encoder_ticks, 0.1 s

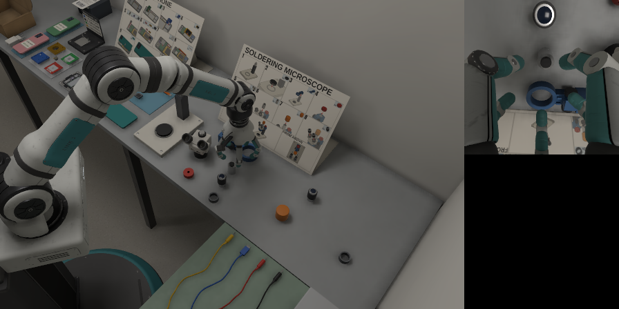R joints -17 44 86 0 50 -60, 642 181 850, 0 0 -100, 22 98 0, 81, tips 0 -48 147, 47 -15 147, 28 39 147, -29 40 147, -46 -15 147. Torso joints 637. Base. Camera 386 -641 1930, 17 59 -79, 97 -26 2
1852,2544,3030,2048,2617,1365,81,0,-48,147,47,-15,147,28,39,147,-29,40,147,-46,-15,147,637,0,0,2048

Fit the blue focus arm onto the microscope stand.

1852,2545,3028,2048,2618,1362,80,0,-48,147,46,-14,147,27,37,146,-28,39,147,-45,-15,147,637,0,0,2048
